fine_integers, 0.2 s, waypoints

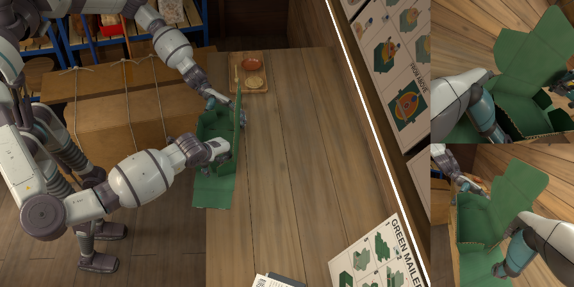R 693 -177 105, 0 11 -99, 67 74 8, 49, tips 21 10 153, 22 105 155, 9 55 93. L 683 91 34, 0 -87 -49, -100 0 0, 119, tips 21 31 141, 30 -148 141, 6 -148 143. Base. Camera 826 -1171 1278, -9 68 -73, 100 8 -5
69337,-17672,10474,-11144,-28956,-1545,4933,2110,1013,15329,2173,10522,15484,866,5450,9265,68283,9072,3423,15799,-15782,9232,11900,2149,3112,14131,2979,-14810,14149,574,-14838,14322,0,0,0

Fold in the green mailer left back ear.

68687,-18576,9712,-14490,-27141,-2430,4943,2117,948,15332,2175,10544,15484,867,5481,9245,68221,9069,3262,15810,-15771,9217,11900,2196,3158,14156,2975,-14423,14341,570,-14835,14325,9,0,0
